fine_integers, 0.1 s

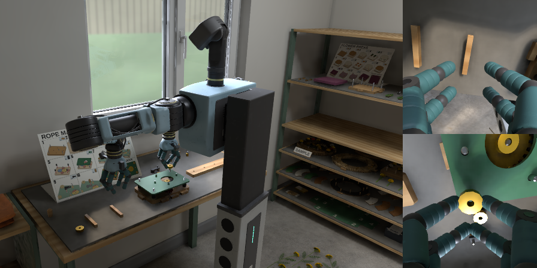R 365 -93 92, 0 0 -100, 36 93 0, 22, tips 19 -18 130, 19 20 131, -19 6 126, -19 -5 126. L 325 261 125, 0 0 -100, -3 -100 0, 34, tips 18 25 131, 19 -25 131, -19 -26 131, -19 25 131. Base. Camera -686 1075 820, 56 -76 -34, -79 -61 4
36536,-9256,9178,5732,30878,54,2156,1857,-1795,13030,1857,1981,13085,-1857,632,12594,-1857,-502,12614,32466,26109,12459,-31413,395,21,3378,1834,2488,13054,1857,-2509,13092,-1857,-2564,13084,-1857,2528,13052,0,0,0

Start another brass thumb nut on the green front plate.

36532,-9200,8638,5735,30881,61,705,1857,-146,12422,1857,-721,11882,-1857,-401,12063,-1857,482,12123,32464,26123,12455,-31403,395,22,3357,1833,2494,13051,1857,-2483,13087,-1857,-2596,13067,-1857,2563,13059,1,3,-1
